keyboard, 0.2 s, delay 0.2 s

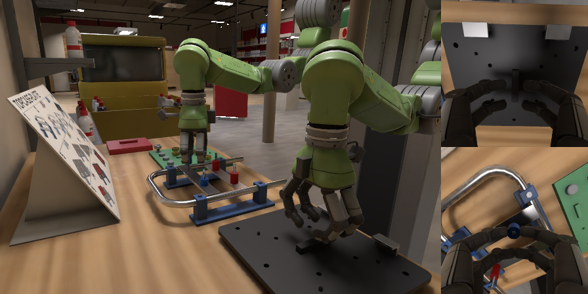R -64 235 673, 0 100 0, 5 0 100, 14, tips 18 -16 131, 18 14 131, -18 6 128, -18 -6 129. L 159 261 405, 0 100 0, 46 0 -89, 24, tips 18 20 131, 18 -20 131, -18 -20 131, -18 20 131. Base. Camera 302, 0 28 96, 100 0 0

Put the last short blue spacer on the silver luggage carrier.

R> f1 x14 L> x1
